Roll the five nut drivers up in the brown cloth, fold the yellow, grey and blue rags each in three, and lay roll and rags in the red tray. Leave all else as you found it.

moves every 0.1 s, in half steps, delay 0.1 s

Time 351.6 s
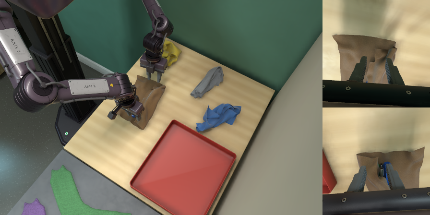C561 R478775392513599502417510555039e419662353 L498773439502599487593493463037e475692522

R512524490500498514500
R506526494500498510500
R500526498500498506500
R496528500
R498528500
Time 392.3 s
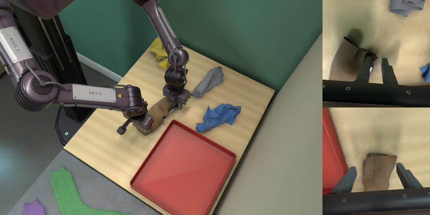C561 R485771379508599512416500554080e421659352 L525786410512599493584486447021e486684481

hold
L498496504
hold
hold
hold
hold
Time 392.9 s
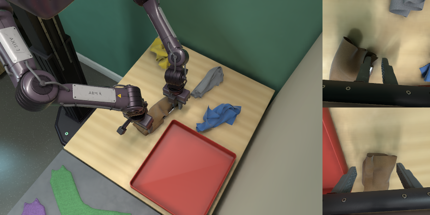C561 R485771379508599512416500554080e421659352 L525785411512599493584486447021e487684482

L498488504498496502500
L500478506496490502500
L500468508494484504500
L500464510494478506500
L502470510494472506500
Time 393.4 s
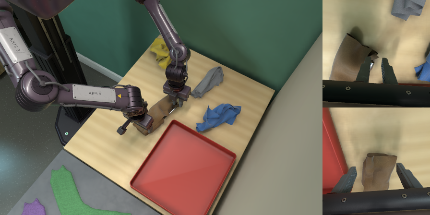C561 R485771379508599512416500554080e421659352 L526780411510599491588487455021e487685486

L498484506494468506497
L498490504494466506500
L496494502494466506500
L498494502494466506500
L496496504494466506500
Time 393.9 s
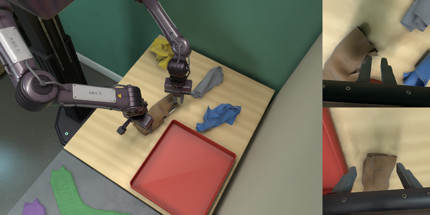C561 R485771379508599512416500554080e421659352 L526777412508599488598490485018e484688490

L496494504494466506500
L496496504494466506497
L498496502494466506500
L498496502494464506500
L498496502494466506500
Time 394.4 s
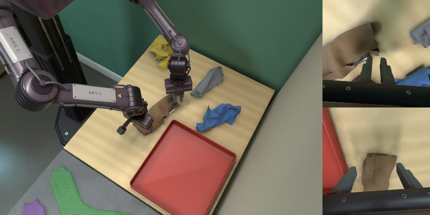C561 R485771379508599512416500554080e421659352 L525776413506599485598497518015e480691491

L496498504494466506500
L496496504494466506500
L498498504494466506497
L498498502494466506500
L496498502496466506496
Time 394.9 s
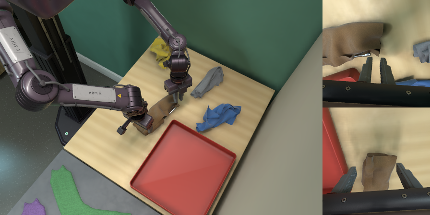C561 R485771379508599512416500554080e421659352 L525776413506598481587504549015e475694493

L498498502496468506500
L498498502496470506500
L496498502496476504500
L498498502496484502500
hold
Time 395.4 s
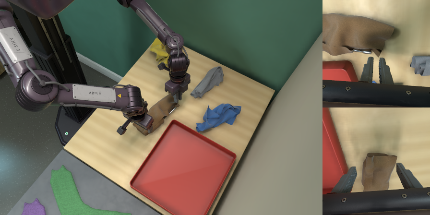C561 R485771379508599512416500554080e421659352 L525776413506598479570511571011e470696493

L500498502500498500500
hold
hold
L498502500498498500500
L498506498496494502500
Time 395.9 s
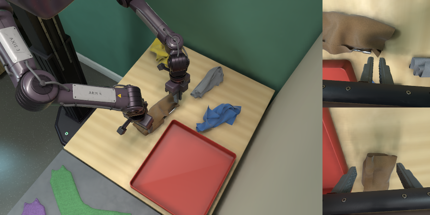C561 R485771379508599512416500554080e421659352 L525776413507598479568511572011e470696493

L498512498496490504500
L500516498494488506500
L500518498494486508500
L500520500494484508500
L500520500494488504500
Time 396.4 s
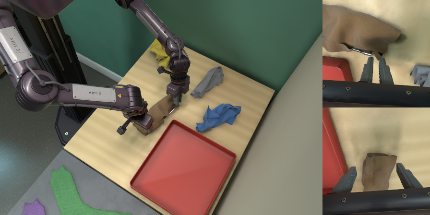C561 R485771379508599512416500554080e421659352 L525780412504597475559518578011e469696491

L498520502
L498520502
L498518502500500500500
L498512502
L498508502
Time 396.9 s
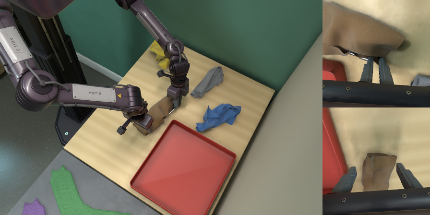C561 R485771379508599512416500554080e421659352 L525786412504596473556520580011e470695489

L498504502
hold
hold
hold
hold
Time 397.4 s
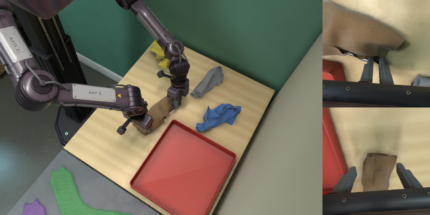C561 R485771379508599512416500554080e422659352 L526787412504596473556520580011e471695488

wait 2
L496502502500500500504
L496502500502500500500
L494502498502502498508
L494500498502502498500
L494502500504502498504
L494502498
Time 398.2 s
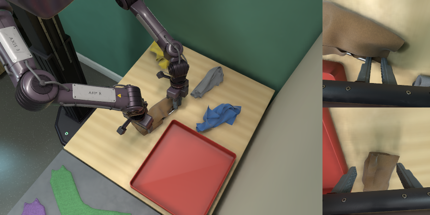C561 R485771379508599512416500554080e422659352 L525787412505597474557519580018e471695488

L494502500502502498504
L492502500502502498500
L494502500502502498504
L494502498502502498500
L494502500502502498505
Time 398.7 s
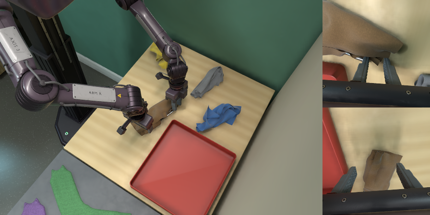C561 R485771379508599512416500554080e422659352 L524787411506597477558516580029e471695487

L492502498502502498500
L494500498502502498504
L494500498
L494500500502502500500
L494500498502502498500
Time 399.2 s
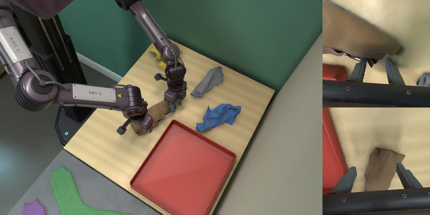C561 R485771379508599512416500554080e421659352 L524787410508597479559513580038e470695487

L494500498502502498504
L494498498500502500500
L496500500500502500500
hold
hold
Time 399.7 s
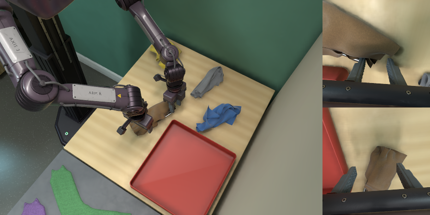C561 R485771379508599512416500554080e421659352 L523787409508598480561511579042e471695486

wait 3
R496500502500502500497 L498498502
R494500502500506500489 L498496502500500500497
R492502502502510502500 L500494504
R490502502502512502479e502500502 L502490504500502500496
R488504504500514502500 L502490504502502498500
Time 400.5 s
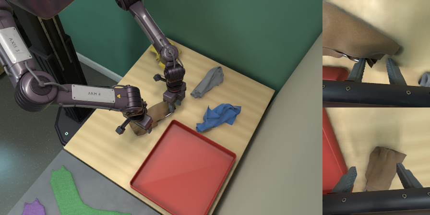C561 R485771379507599512418499557080e421659352 L523787409509598481561510579042e470695487

R488504502500516502481 L502492504
R486508504502518502500 L502494502502500498500
R488506502502518502495 L502494500502500498497
R488508504502516502500 L502496498
R486508502500516502494 L502498498
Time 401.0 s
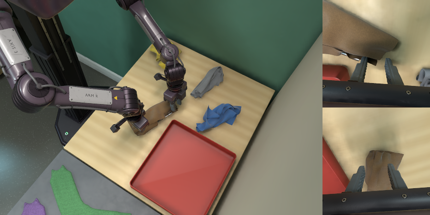C561 R482773379507599512428497569045e419661351 L524785410510598482562508578035e471694487

R486508502500516502500 L502498498
R486508504502516500495 L500498496
R486508504502516500500 L500498494
R488508502500514502500 L502498492500500500497
R490506504500510502500 L502498494
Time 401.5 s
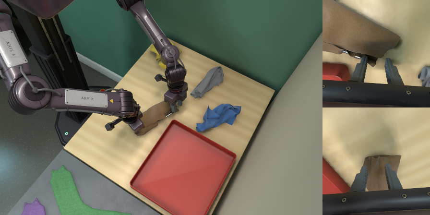C561 R478776380508599512439495579034e415663351 L525785408510598483562508578035e472694485

R494504504500508500500 L500498498
R496500502500504500500 L498498500
R498498502500500500497
R500498502500500500497
hold
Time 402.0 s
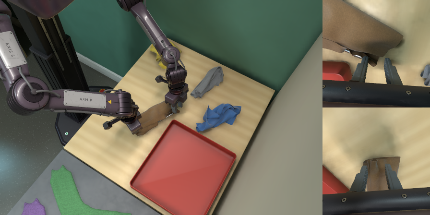C561 R477777380508599512444494583034e414664351 L525785407510598483562508578032e472693483

hold
hold
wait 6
R500504502 L498500502
R500510504 L500500502502500502500
R500516504 L500502500504500502500
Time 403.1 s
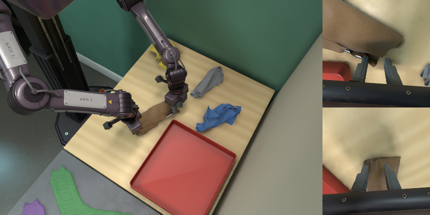C561 R477777380508599512444494583031e414664352 L525785407510598483562508578032e472693483

R502520502 L500502500504500502500
R500522502 L498504502504500504500
R500520502500500500497 L500504500504500504497
R500518504 L500502500506500502500
R500514502500500500496 L498502502506500502500
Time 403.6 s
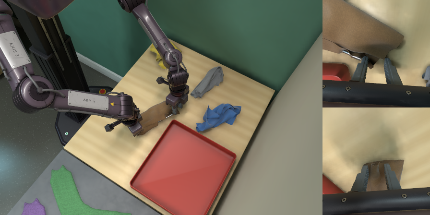C561 R478783380507599512444494583031e416667355 L525787406507599487561507579032e475690479

R500510502 L498500502504500504496
R500506502 L498498502504500504500
hold
hold
hold
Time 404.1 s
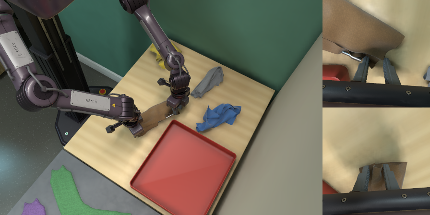C561 R478786380507599512444494583027e417669356 L525787406504600491561505579028e477687474

R498498502498500500493 L498498504500500500494
hold
hold
R498498502500500500504
hold
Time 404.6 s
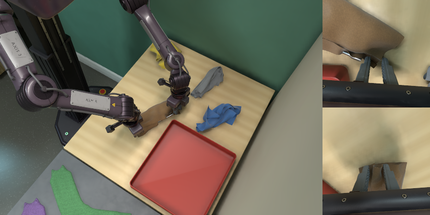C561 R478786380507599512444494583026e417669356 L525788406504600491561505579022e477687474

hold
R498498502500500500494 L498496502500500500492
hold
hold
L498498504
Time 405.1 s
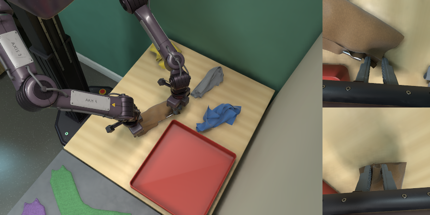C561 R478786381507599512444494583014e417669356 L526787406504600491561505579022e477687474

L498498504500500498504
hold
hold
hold
R500498500500500500493 L498496504500498500493
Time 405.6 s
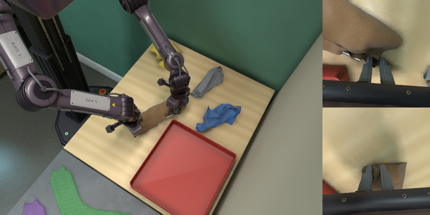C561 R478786381507599512444494583014e417669356 L526788406505600491561504579015e477687474

hold
hold
hold
hold
hold
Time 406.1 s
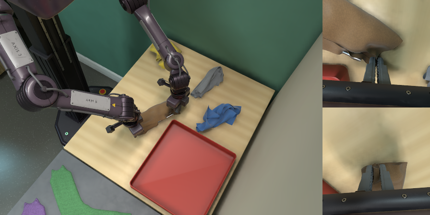C561 R478786380507599512444494583014e417669356 L526787406505600491561504579003e477687474

hold
hold
R498498502500500500495 L498498502500500500495
R498498502500500500495
hold
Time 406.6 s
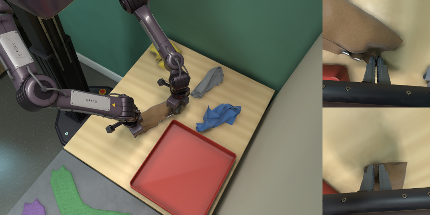C561 R478786380507599512444494583009e417669356 L526788406505600492561504579003e477687474

hold
hold
hold
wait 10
R498494502 L498492506
R496490504 L498488508
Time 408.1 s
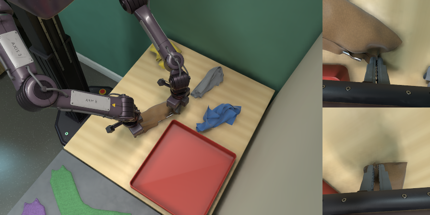C561 R478786380507599512444494583009e417669356 L526788406505600491561504579002e477687474

R494484504 L496482508
R492480502 L494478508
R492478502 L494476510
R492478502e500486488 L496478510
R494482504 L498482508
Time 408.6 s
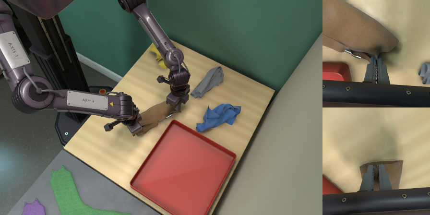C561 R477782381507599512444494583009e415667354 L525783408505600491561504579002e475690479

R496488502 L498488508
R498494502 L498492504
hold
hold
hold
R496494504 L498492506
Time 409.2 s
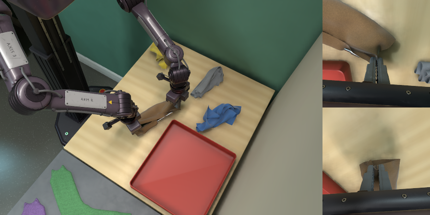C561 R476779381507599512444494583009e415665352 L525781409505600492561504579002e473692481

R494490508 L494488510
R490484510 L490484514
R488480514 L490480518
R486480516 L488480520
R484482518 L486480522
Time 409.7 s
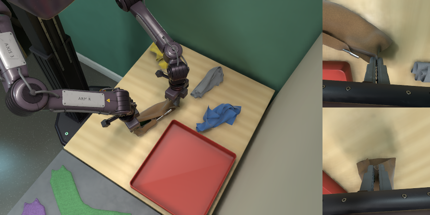C561 R475776383507599512444494583009e413664350 L523777411505600491561504579002e471694485

R484486518 L486482524
R484488520 L484486526
R484490522 L484488526
R484492520 L484490526
R484494520 L484492524
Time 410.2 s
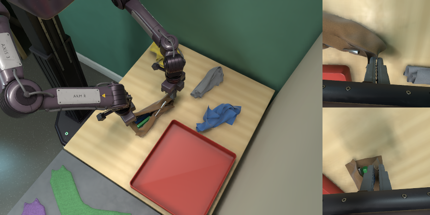C561 R471773387507599512444494583009e410663349 L520774416505600491561504579002e465698492

R484494520 L484492524
R486496516 L488494520
R490498512 L492498514
L496498508
L498498504
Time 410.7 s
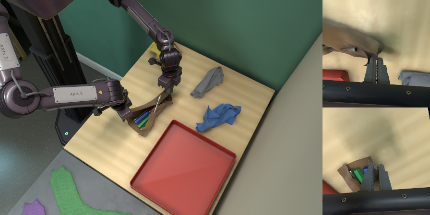C561 R467772392507599512444494583009e409664348 L516772422505600491561504579002e461700497

hold
R498498502
hold
hold
R496502508
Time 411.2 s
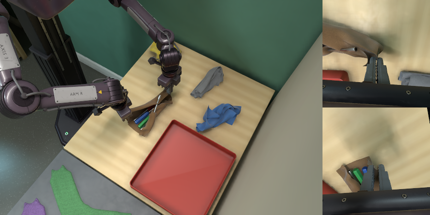C561 R467772392507599512444494583009e409664348 L516772422505600491561504579002e461700497

R494508514
R494512520
R492516522
R490522524
R490524524
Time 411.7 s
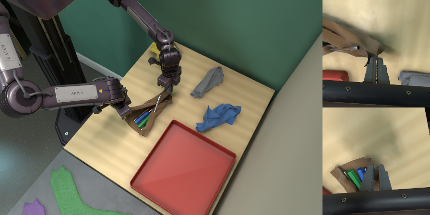C561 R466775395507599512444494583009e409666350 L516772422505600491561504579002e461700497

R494526524
R494528520e512512516
R494528518
R496526514
R496520510
